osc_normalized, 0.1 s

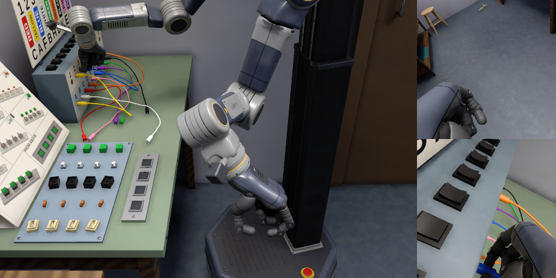R 582 -357 910, 23 6 -97, -34 -93 -14, 0, tips 17 35 106, 19 56 108, 7 45 63, -10 43 56, -22 42 51. L 260 538 955, 13 19 -97, 95 -29 7, 10, tips 18 -29 106, 18 -65 107, 6 -43 74, -10 -40 66, -22 -39 59. Base. Camera 445 1000 1531, -17 -79 -58, -97 23 -4

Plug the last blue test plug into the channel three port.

[0.009, -0.003, 0.001, -0.002, 0.003, -0.020, 1.00, 0.000, 0.000, 0.000, 0.000, 0.000, 0.000, 0.000, 0.000, 0.000, 0.000, 0.000, 0.000, 0.000, 0.000, 0.000, 0.000, 0.000, 0.000, 0.000, 0.000, 0.000, 0.79, 0.000, 0.000, 0.000, 0.000, 0.000, 0.000, 0.000, 0.000, 0.000, 0.000, 0.000, 0.000, 0.000, 0.000, 0.000, 0.000, 0.000, 0.000]
